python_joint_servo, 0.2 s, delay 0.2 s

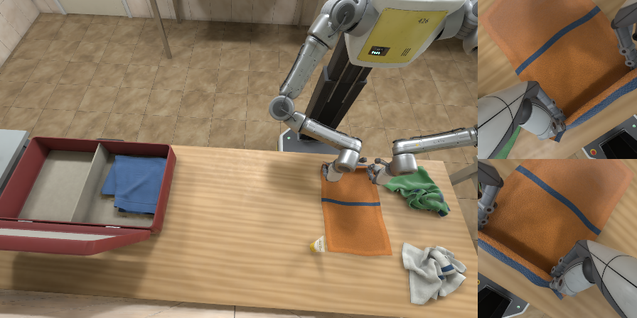R joints 34 33 -63 101 54 -91 67, 440 -121 44, -74 1 -67, 67 -1 -74, 0, tips 17 42 135, 26 55 136, 8 57 134, -11 52 132. L joints 69 33 -109 101 76 -54 85, 442 75 43, -74 0 -68, -68 1 74, 0, tips 17 -40 135, 25 -53 135, 10 -57 136, -11 -51 132. Torso joints 874. Base. Camera 969 -557 1117, -45 -2 -89, -6 100 1
right.servo_j([0.589, 0.576, -1.094, 1.768, 0.949, -1.585, 1.166])
right.gripper.move(0.000)
right.move_thumb(0.017, 0.042, 0.135)
right.move_index(0.026, 0.055, 0.136)
right.move_middle(0.008, 0.057, 0.134)
right.move_ring(-0.011, 0.052, 0.132)
left.servo_j([1.203, 0.570, -1.896, 1.757, 1.324, -0.947, 1.489])
left.gripper.move(0.000)
left.move_thumb(0.017, -0.040, 0.135)
left.move_index(0.025, -0.053, 0.135)
left.move_middle(0.010, -0.057, 0.136)
left.move_ring(-0.011, -0.051, 0.132)
torso.move(0.874)
base.move(0.000, 0.000, 0.000)

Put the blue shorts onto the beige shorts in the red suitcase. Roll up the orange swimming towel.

right.servo_j([0.674, 0.482, -1.061, 1.482, 1.201, -1.666, 1.007])
right.move_thumb(0.023, 0.087, 0.110)
right.move_index(0.019, 0.030, 0.123)
right.move_middle(0.005, 0.045, 0.129)
right.move_ring(-0.011, 0.051, 0.132)
left.servo_j([1.177, 0.456, -1.808, 1.432, 1.757, -1.107, 1.087])
left.move_thumb(0.023, -0.084, 0.110)
left.move_index(0.018, -0.028, 0.123)
left.move_middle(0.006, -0.042, 0.128)
